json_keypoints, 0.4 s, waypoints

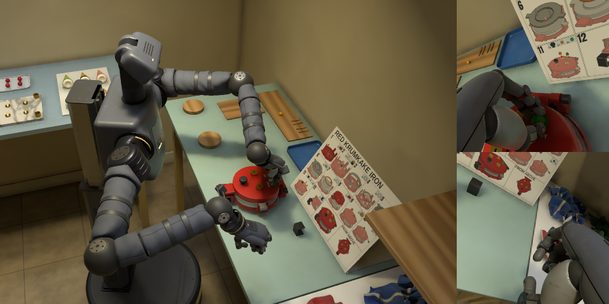R 450 -398 182, 0 1 -100, 98 18 0, 12, tips 18 28 107, 17 66 108, 7 43 74, -10 40 66, -21 39 59. L 536 -26 98, 0 0 -100, -61 -80 0, 7, tips 15 -35 124, 24 -56 126, 6 -58 125, -10 -43 56, -22 -42 51. Base. Camera 373 -1249 1295, 0 75 -66, 100 4 4
{"right": {"points": [450.6, -398.9, 301.7, 434.6, -400.9, 181.7, 466.3, -395.1, 181.7], "thumb": [17.6, 27.6, 106.6], "index": [17.5, 66.3, 108.0], "middle": [6.6, 43.4, 74.0], "ring": [-10.3, 40.2, 65.8], "little": [-21.5, 38.6, 59.3]}, "left": {"points": [535.6, -26.6, 218.2, 527.5, -37.0, 98.2, 543.9, -15.4, 98.3], "thumb": [14.6, -34.9, 124.3], "index": [24.2, -56.4, 125.6], "middle": [6.0, -57.7, 125.4], "ring": [-9.9, -43.0, 55.8], "little": [-22.0, -42.1, 50.6]}, "base": [0.0, 0.0, 0.000]}

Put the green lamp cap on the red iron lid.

{"right": {"points": [450.8, -398.2, 301.9, 434.6, -400.3, 181.9, 466.7, -394.5, 182.0], "thumb": [17.6, 26.9, 106.7], "index": [18.1, 67.1, 108.0], "middle": [6.6, 43.2, 73.3], "ring": [-9.9, 39.9, 65.5], "little": [-21.1, 38.5, 58.6]}, "left": {"points": [536.4, -26.0, 212.2, 529.6, -34.1, 92.3, 541.8, -18.3, 92.2], "thumb": [15.7, -46.4, 120.7], "index": [22.8, -49.9, 123.1], "middle": [5.9, -52.6, 123.1], "ring": [-10.3, -42.5, 55.9], "little": [-21.1, -40.4, 51.7]}, "base": [0.0, 0.0, -0.001]}
